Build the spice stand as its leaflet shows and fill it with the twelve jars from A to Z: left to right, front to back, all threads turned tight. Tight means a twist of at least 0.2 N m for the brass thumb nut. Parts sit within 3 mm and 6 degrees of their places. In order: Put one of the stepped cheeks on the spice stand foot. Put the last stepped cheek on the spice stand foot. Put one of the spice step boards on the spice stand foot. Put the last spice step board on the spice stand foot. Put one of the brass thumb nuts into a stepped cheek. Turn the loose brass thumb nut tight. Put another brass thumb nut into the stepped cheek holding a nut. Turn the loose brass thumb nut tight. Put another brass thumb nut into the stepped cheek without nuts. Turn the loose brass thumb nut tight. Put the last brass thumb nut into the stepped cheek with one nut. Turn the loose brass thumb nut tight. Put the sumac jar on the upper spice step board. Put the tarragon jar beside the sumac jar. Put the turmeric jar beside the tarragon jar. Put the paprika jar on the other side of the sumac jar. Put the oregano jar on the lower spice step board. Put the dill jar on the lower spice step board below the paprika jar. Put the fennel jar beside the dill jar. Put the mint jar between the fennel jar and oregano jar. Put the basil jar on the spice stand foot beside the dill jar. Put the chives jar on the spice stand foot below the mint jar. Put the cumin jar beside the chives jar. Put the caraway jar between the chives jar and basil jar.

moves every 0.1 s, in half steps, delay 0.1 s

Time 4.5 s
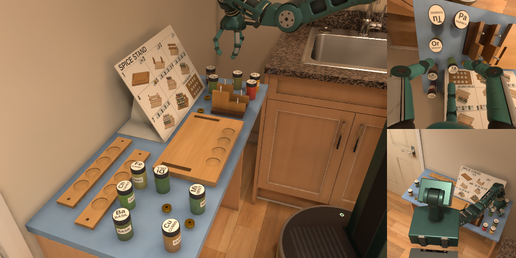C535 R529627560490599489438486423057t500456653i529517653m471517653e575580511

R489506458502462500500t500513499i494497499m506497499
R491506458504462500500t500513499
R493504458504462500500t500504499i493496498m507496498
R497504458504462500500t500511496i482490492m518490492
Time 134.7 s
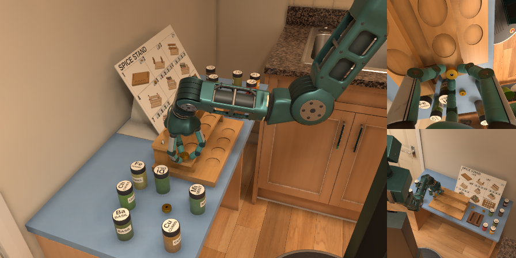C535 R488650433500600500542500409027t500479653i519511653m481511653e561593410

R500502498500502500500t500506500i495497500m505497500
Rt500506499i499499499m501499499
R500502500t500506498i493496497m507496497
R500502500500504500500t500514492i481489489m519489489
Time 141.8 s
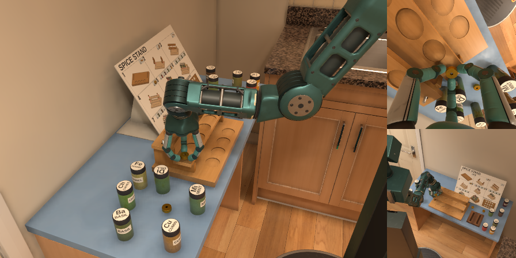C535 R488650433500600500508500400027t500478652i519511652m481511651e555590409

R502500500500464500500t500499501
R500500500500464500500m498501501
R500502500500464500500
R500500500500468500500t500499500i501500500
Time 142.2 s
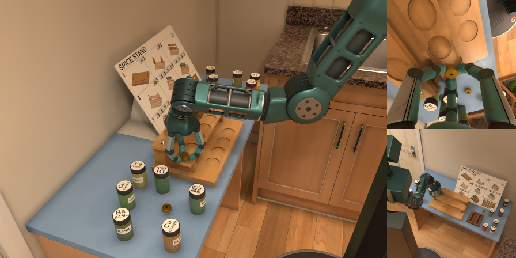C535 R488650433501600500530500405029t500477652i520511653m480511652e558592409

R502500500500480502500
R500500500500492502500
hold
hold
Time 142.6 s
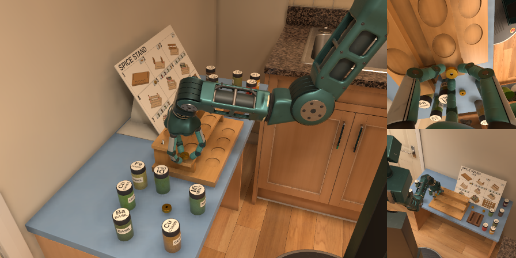C535 R488650433500600501542500409030t500477652i520512653m480512652e561593409

hold
hold
R500502500
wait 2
Rt500505500i495497500m504497500
hold
Rt500505500m505497500
R500502500500502500500i499500500m500500499
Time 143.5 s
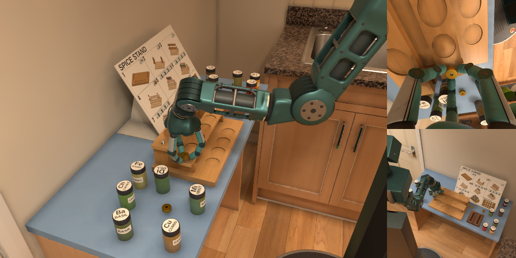C535 R488650433500600500542500409025t500480652i518510653m481511653e561593409

Rt500509496i488493494m513493494
R500502500500504500500t500518490i476486485m524486485
R498502500500514500500t500525485i469482477m530483478
R498500500500526500500t500519490i476486484m522487486
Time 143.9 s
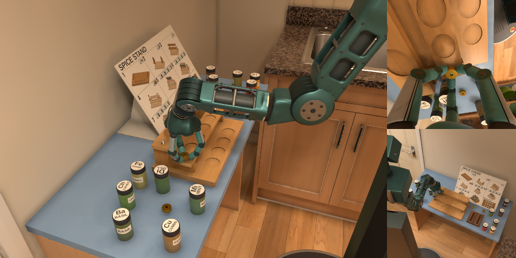C535 R488650433500600500539500408019t500482652i516509652m485509651e560593409

R498500500500534500500t500518491i478487486m520488488
R500500500500536500500t500519490i476486485m522487487
R500500500500536500500t500520489i475485483m523487485
R500500500500536500500i475485483
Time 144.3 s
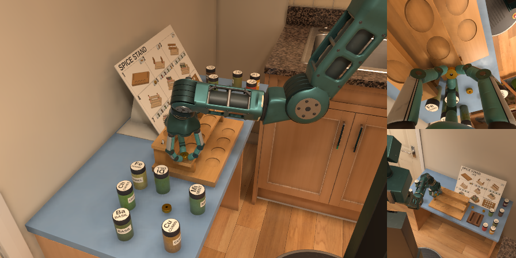C535 R488650433500600500517500401018t500482652i515509652m485509651e556591409

R500500500500536500500i475485483
R500500500500534500500
R500500502500522498500
R500500502500510498500
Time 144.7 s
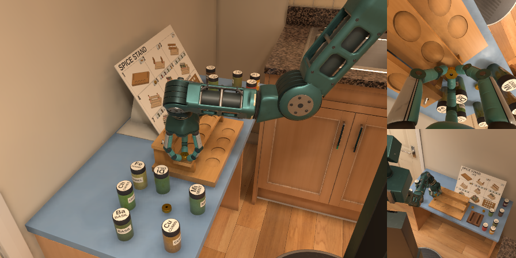C535 R488650433500600500493500400018t500482652i515509652m485509651e552589410

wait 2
Ri476485484
Ri476484484
R500500500t500511495i487492493m512493493
Rt500499500i499500500m501500500
R500500500500498500500i501500500m499500500
Rt500499500i501501500m499501500
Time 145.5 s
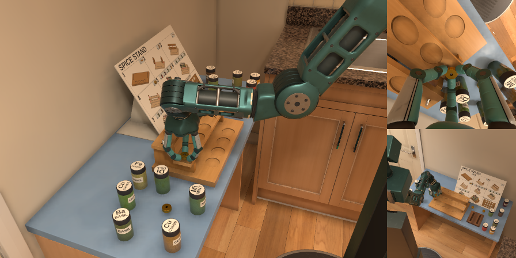C535 R488650433501600500490500400021t500481652i516509652m484509652e552589410

R500496500500494500500t500499500i501501500m499501500
R500488500500490500500t500498500i502501500m498501500
R500482500500480500500
R500480500500470500500
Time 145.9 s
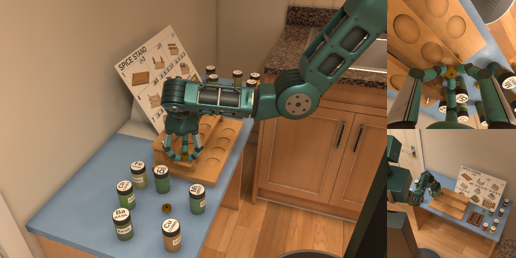C535 R488648433501600500496500400025t500479652i518511652m482510652e553589409

R500486500500472500500t500499500
R500494500t500499500i501501500m499501500
R500498500500496500500t500499500m498501500
Rt500499500
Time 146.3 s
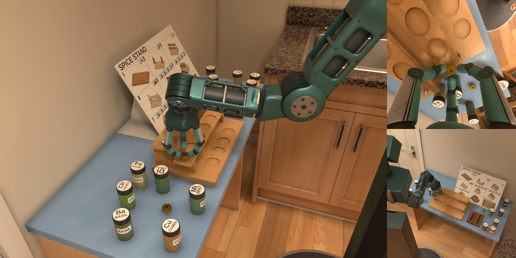C535 R488646433501600501511500401028t500478652i519511652m481511652e555591409

hold
Rt500511500i493496501m507496501
R500500500m507496501
Rt500509500i492496500m507496501
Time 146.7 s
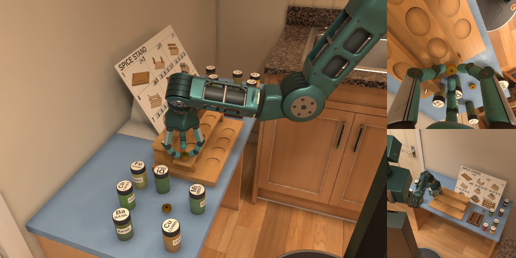C535 R488646433501600501511501401022t500482653i518510653m482510653e556591409

Ri495497499m506497500
hold
Ri497499499m502499499
Ri496498499m501499499
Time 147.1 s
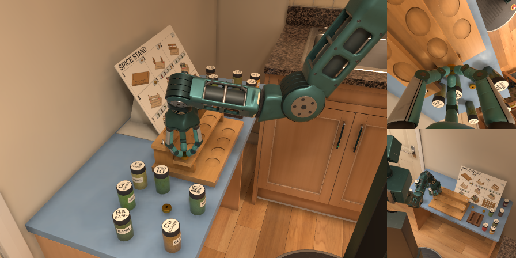C535 R488646433501600501511500401010t500488652i512507653m489507653e556591409

Ri494497498m502499498
Ri493496497m503498498
Ri497498499m501499500
Ri501501501m500500501
Ri503502501
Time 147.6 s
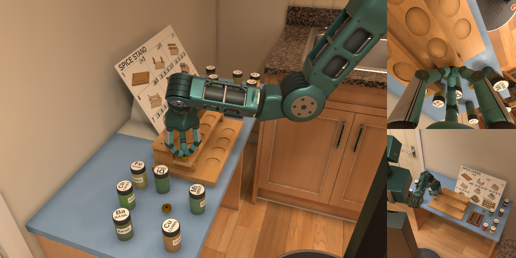C535 R488646433501600501511501401004t500488652i507504651m490506652e555591409

Ri503502501
R500500500500492500500
R500500500500480500500
R502500500498454500500
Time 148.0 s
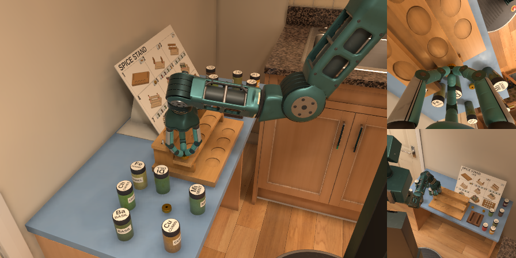C535 R488646433500600501517500402007t500488652i510506652m490506653e556591409

R502500500498422500500
R502500500500400500500
R502500500500394500500m499500500
R500506502500416502500
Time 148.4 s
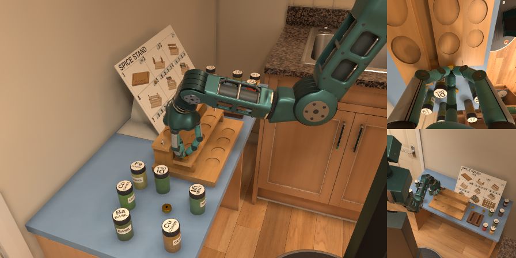C535 R488646433501600500572499431007t500488652i510506652m490506653e565595410

R498514502500456502500
R500518500500512500500
R502518500500568498500i501501501
R500518500500604498500m499501501
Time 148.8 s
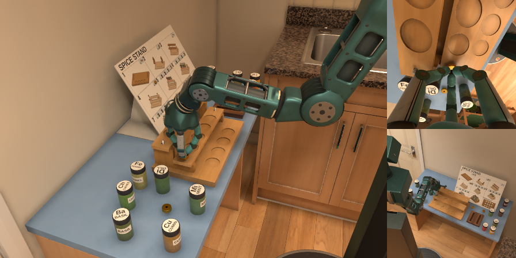C535 R488646433500600500572500430006t500488652i509505652m490506652e565594410

R500518500500618498500i503502502m498501502
R500518500500622498500i504502503m497501503
R500518500502622498500i505503504
R500512500502596498500
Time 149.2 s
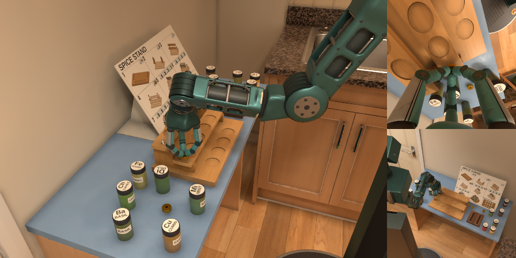C535 R488646433499600499498499400006t500488652i510506652m490505652e553589410

R502502500502552498500
R502500500502492498500
R500500500502434498500i501501500m499501500
R502502498500398498500i501501499
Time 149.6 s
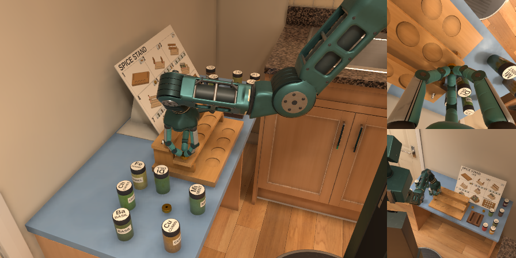C535 R488646433500600500488500401008t500488652i510506653m489507654e551588410

R506502499500384500500i501500498
R504500502500382500500i501501498
R502500502500382502500i500500499
R498506504502408502500i500500501
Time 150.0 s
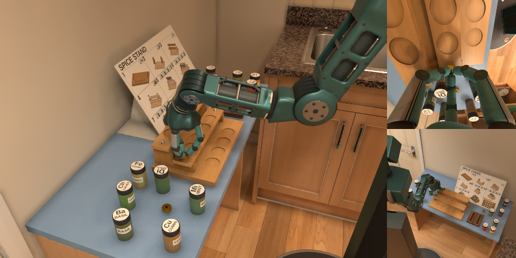C535 R488646433501600499571499430008t500488652i511506651m489506653e565594410

R498514502502452502500
R500518500500512500500
R504518502500568498500
R502518502500604498500i499499501
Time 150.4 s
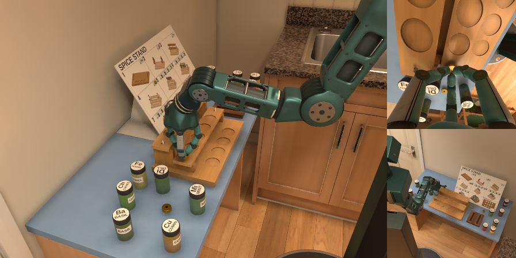C535 R488646433500600500572500431007t500488652i510506651m490506652e565594410

R502518500500620498500i500500502m499501502
R502516500500622498500i499500502m498501503
R500518500502622498500
R500512500502596498500i501501503m498501503
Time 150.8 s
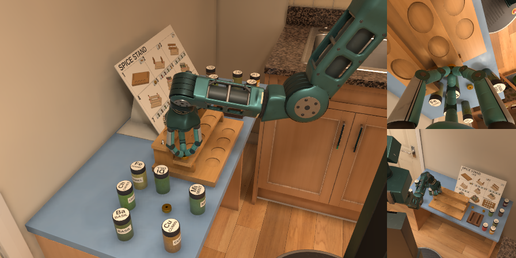C535 R488646433499600499498499400006t500488652i509505652m490506652e553589410

R502504500502552496500i503502503m497502503
R502500500502518496500
R502500500i503502499m498501499
Ri507504500m497502499
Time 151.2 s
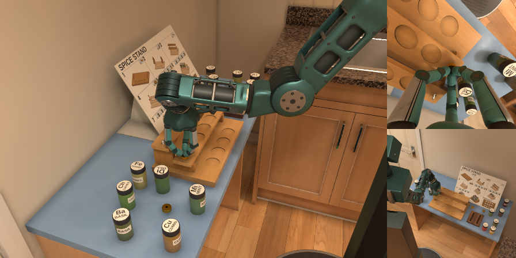C535 R488646433500600500476500403006t500488653i509505653m490506653e550587410

Rm494503499
Ri502501500m498501500
Ri498499500m501500500
R498500502i497498499
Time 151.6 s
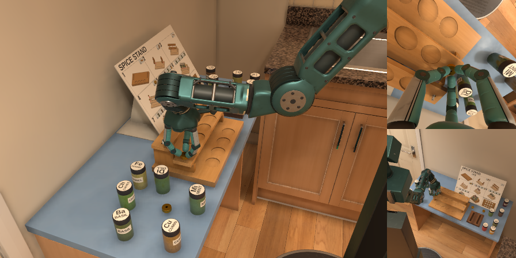C535 R488646433500600500476500403012t500488653i513508653m487507652e549587410

Rm502499500
Ri498499500
hold
hold
R500500500500486500500t500494500i505503500m495503500
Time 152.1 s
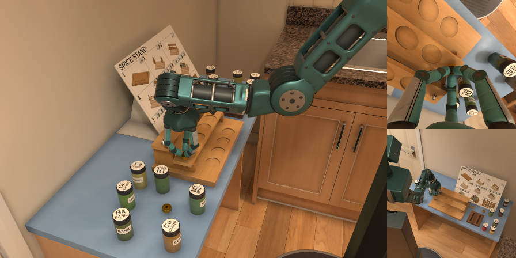C535 R488646433501600500475500403008t500488653i511506653m489506652e549587410

R500500500500470500500t500489500i510506500m491505500
R500500500500448500500
R500498500500432500500
R502500500500424500500
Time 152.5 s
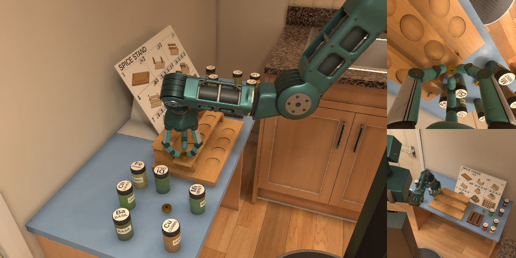C535 R488646433501600500509500400028t500477653i520511653m481511652e555590409

R502502500500428500500
R500508502500454502500
R500512502500482502500
R500518500
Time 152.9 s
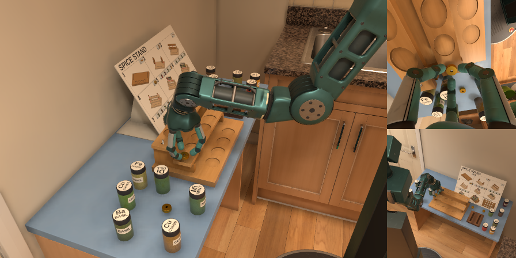C535 R488647434500600501542501409030t500477653i521512653m480511652e561593410

R500520498
R500514498
hold
hold
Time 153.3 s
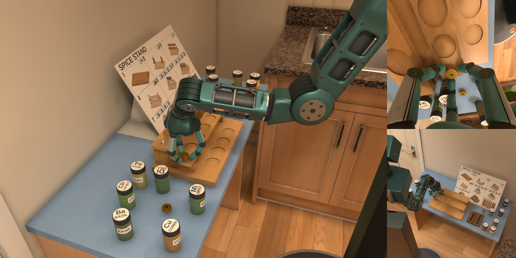C535 R488650433500600501541501409030t500477653i521512653m480512652e561593410

Rt500503500i497498500m502499500
Rt500505500i495497500m504498500
Rt500505500
Rt500505500i495497500m504497500
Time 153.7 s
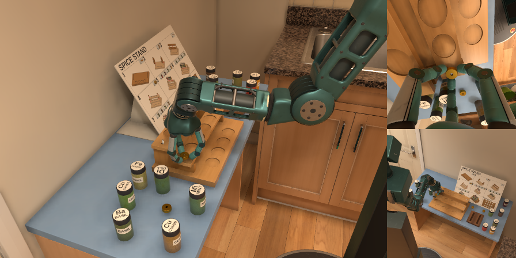C535 R488650433500600501541501409024t500480653i518510653m482510653e561593409

R500500500500502500500t500500499i499500500m504497500
R500502500500504500500t500506498i493496497m506496497
R500502500500514500500t500515492i481489489m518490489
R500502502500526500500t500524487i471483480m527484480
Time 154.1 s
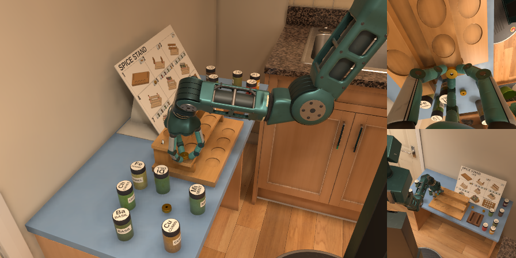C535 R488650433500600501539501408021t500481653i517510653m484509653e561593410

R500500500500534500500t500526485i469482477m530483478
R500500500500536500500
R500500500500536500500t500524486
R500500500500536500500i470483478
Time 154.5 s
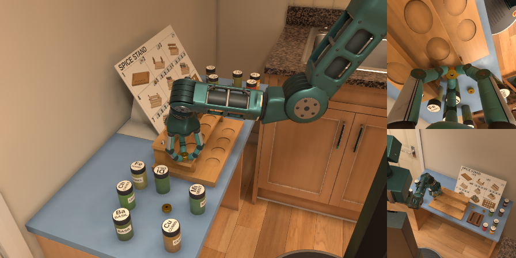C535 R488650433500600500517500401018t500483652i515509652m485509652e557591409

R500500500500538500500
R498500500500536500500
R498498500500522500500
hold
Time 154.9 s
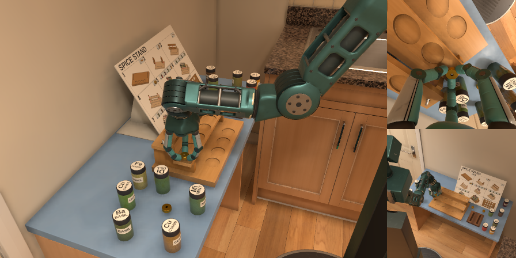C535 R488650433500600500491500400018t500483652i515509652m485509652e552589410

hold
hold
hold
R500498498
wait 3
